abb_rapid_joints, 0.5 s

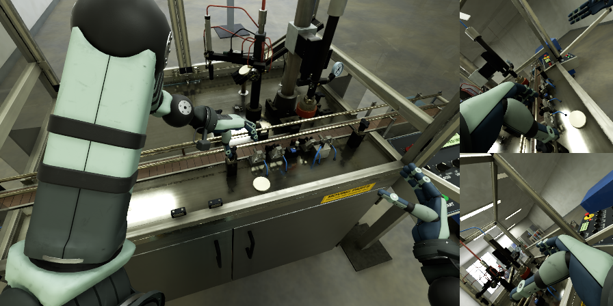R joints 97 57 39 128 -63 27 -26, 511 -120 250, 42 89 17, 90 -43 4, 81, tips 13 -10 103, 18 89 104, 3 90 105, -11 90 102. L joints 139 4 -35 112 -67 4 -34, 511 220 178, 12 -32 -94, -85 47 -26, 68, tips 13 1 105, 18 -80 105, 3 -79 105, -10 -81 102. Torso joints 791. Camera 124 38 623, 58 33 -74, 49 -87 0
T_ROB_R: MoveAbsJ [97.2,56.7,39.5,127.9,-63.0,26.7,-26.3], vmax, fine, tool0;
T_ROB_R: g_MoveTo 80.6;
T_ROB_R: Set_thumb [12.5,-10.3,103.3];
T_ROB_R: Set_index [17.8,89.0,104.3];
T_ROB_R: Set_middle [3.3,89.6,105.3];
T_ROB_R: Set_ring [-10.6,89.9,102.2];
T_ROB_L: MoveAbsJ [138.7,4.3,-35.0,111.9,-66.8,3.6,-34.4], vmax, fine, tool0;
T_ROB_L: g_MoveTo 68.1;
T_ROB_L: Set_thumb [12.6,1.2,104.6];
T_ROB_L: Set_index [17.6,-79.6,105.4];
T_ROB_L: Set_middle [3.4,-79.5,105.3];
T_ROB_L: Set_ring [-10.5,-80.6,102.1];
Set_torso [791.3];

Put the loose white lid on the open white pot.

T_ROB_R: MoveAbsJ [97.1,56.8,39.4,128.1,-63.1,26.6,-26.6], vmax, fine, tool0;
T_ROB_L: MoveAbsJ [125.8,-6.6,-28.4,95.0,-60.5,-3.1,-39.2], vmax, fine, tool0;
T_ROB_L: g_MoveTo 68.0;
T_ROB_L: Set_thumb [12.8,0.6,104.6];
T_ROB_L: Set_index [17.6,-79.8,105.4];
T_ROB_L: Set_middle [3.4,-80.1,105.2];
T_ROB_L: Set_ring [-10.5,-80.4,102.1];
